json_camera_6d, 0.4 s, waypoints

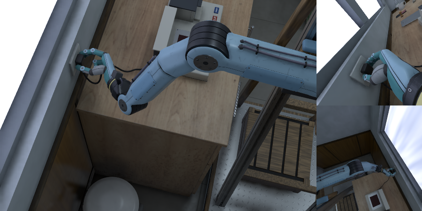R -254 -149 1395, -96 -14 22, 23 -87 44, 31, tips 14 22 125, 23 68 125, 7 68 125, -10 43 56, -22 42 51. Camera 1379, 6 -43 -90
{"arm": {"position": [-0.254, -0.149, 1.395], "rotation": [-0.132, -0.473, -0.871, 0.231, -0.869, 0.437], "gripper": 0.031, "thumb": [0.014, 0.022, 0.125], "index": [0.023, 0.068, 0.125], "middle": [0.007, 0.068, 0.125], "ring": [-0.010, 0.043, 0.056], "little": [-0.022, 0.042, 0.051]}}

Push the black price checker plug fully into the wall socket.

{"arm": {"position": [-0.245, -0.146, 1.393], "rotation": [-0.132, -0.474, -0.871, 0.225, -0.870, 0.439], "gripper": 0.033, "thumb": [0.015, 0.021, 0.124], "index": [0.023, 0.070, 0.124], "middle": [0.008, 0.069, 0.124], "ring": [-0.011, 0.043, 0.056], "little": [-0.022, 0.042, 0.050]}}
